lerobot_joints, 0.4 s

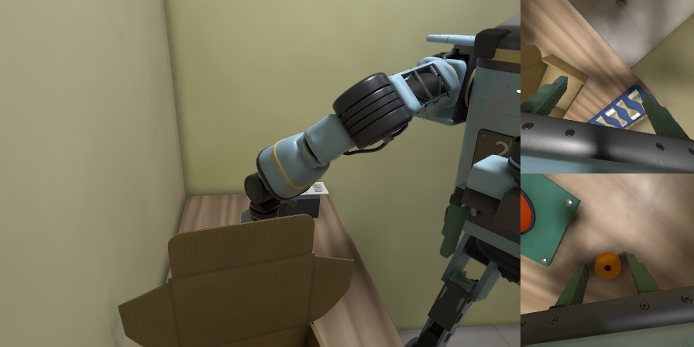R joints 106 -12 135 96 -87 -46 -98, 409 -418 22, 0 0 -100, -24 97 0, 56. L joints 109 21 -81 99 97 -100 80, 429 51 336, 0 1 -100, 0 100 1, 110. Torso joints 492. Camera 813 119 602, -53 -72 -45, -81 59 1
{"right_j1.pos": 106.1, "right_j2.pos": -12.1, "right_j3.pos": 134.8, "right_j4.pos": 96.0, "right_j5.pos": -87.5, "right_j6.pos": -45.6, "right_j7.pos": -97.9, "right_grip.pos": 51, "left_j1.pos": 109.0, "left_j2.pos": 20.6, "left_j3.pos": -80.9, "left_j4.pos": 99.5, "left_j5.pos": 96.6, "left_j6.pos": -100.4, "left_j7.pos": 79.9, "left_grip.pos": 100, "t1.pos": 491.5}

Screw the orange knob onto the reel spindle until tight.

{"right_j1.pos": 105.4, "right_j2.pos": -12.0, "right_j3.pos": 134.9, "right_j4.pos": 95.3, "right_j5.pos": -87.0, "right_j6.pos": -45.2, "right_j7.pos": -98.0, "right_grip.pos": 51, "left_j1.pos": 109.0, "left_j2.pos": 20.6, "left_j3.pos": -80.9, "left_j4.pos": 99.4, "left_j5.pos": 96.6, "left_j6.pos": -100.4, "left_j7.pos": 79.9, "left_grip.pos": 100, "t1.pos": 491.6}
